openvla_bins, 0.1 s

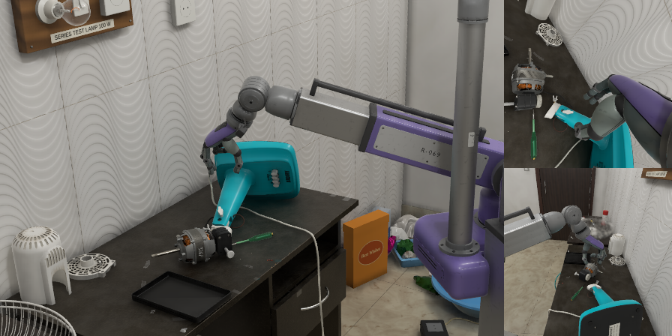R -70 1 1914, 17 84 52, -94 -1 33, 50, tips 15 16 122, 24 81 123, 6 80 123, -9 32 79, -19 32 71. Camera 898, -5 -93 -37

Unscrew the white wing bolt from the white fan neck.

125 140 139 129 111 117 135 128 129 128 128 128 128 128 128 128 128 128 128 128 128 128
